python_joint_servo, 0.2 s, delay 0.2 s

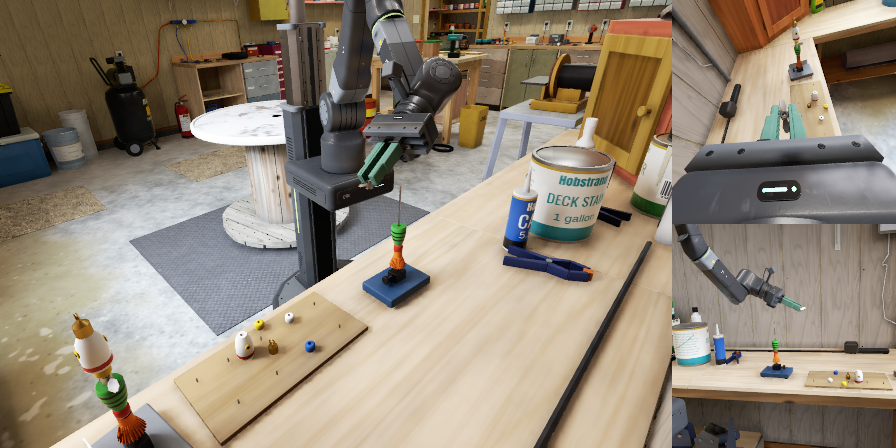R joints 15 37 96 -89 49 -45, 591 -319 281, 25 -85 -47, -97 -21 -14, 12. Torso joints 422. Camera 1022 -670 495, -74 48 -48, 56 82 -4
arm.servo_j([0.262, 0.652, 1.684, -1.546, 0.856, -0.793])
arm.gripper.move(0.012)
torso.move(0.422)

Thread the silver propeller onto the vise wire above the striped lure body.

arm.servo_j([0.036, 0.632, 1.606, -1.063, 1.077, -1.005])
arm.gripper.move(0.008)
